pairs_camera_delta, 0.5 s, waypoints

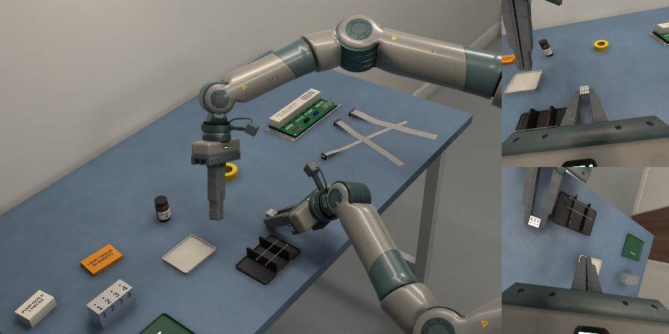R -77 105 1444, -1 99 15, -50 13 -86, 1. L 54 122 1521, -56 22 80, 64 -49 59, 20. Camera 1030, -6 -80 -60

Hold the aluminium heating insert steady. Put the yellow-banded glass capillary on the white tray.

R: position x=-26 y=+28 z=+2 rotation rx=+13.0 ry=-22.0 rz=-3.0 grip=+4 | L: position x=+0 y=+0 z=+0 rotation rx=-0.3 ry=+0.1 rz=-0.1 grip=-3
